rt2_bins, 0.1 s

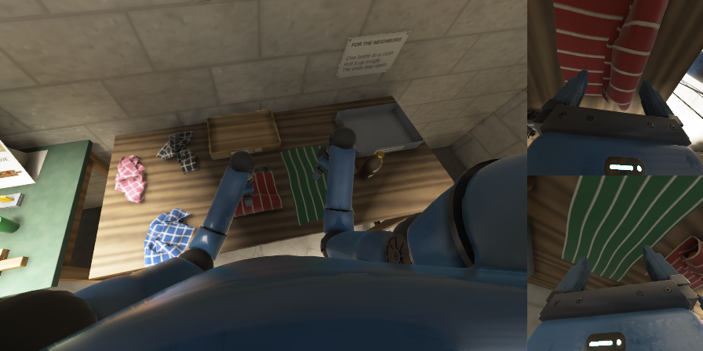R 474 -331 139, 14 0 -99, -64 77 -9, 94. L 443 -13 97, 0 0 -100, -100 0 0, 92. Base. Camera 94 -13 865, 47 -9 -88, -19 -98 0

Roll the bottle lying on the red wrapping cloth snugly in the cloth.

0 128 128 128 128 128 128 0 123 128 121 128 128 128 0 128 128 128
